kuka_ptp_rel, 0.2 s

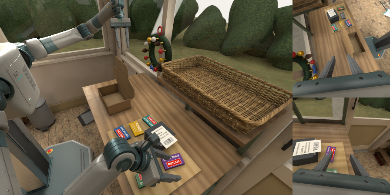R joints 19 59 4 107 -129 77 17, 656 -581 119, 71 -7 -70, -9 -100 1, 72. L joints 97 30 -58 72 -75 107 -42, 680 161 358, -2 -42 -91, -100 5 -1, 50. Torso joints 635. Base. Camera 456 -763 642, 32 73 -61, 92 -38 3

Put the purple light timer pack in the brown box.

R: PTP_REL {A1 0.46, A2 -0.17, A3 -0.47, A4 -0.34, A5 -0.16, A6 0.04, A7 -0.10}
L: PTP_REL {A1 -0.06, A2 -0.19, A3 -0.10, A4 -0.63, A5 -0.15, A6 0.01, A7 -0.46}
SET_base({forward -44.5, left -30.7, turn_left 4.04})
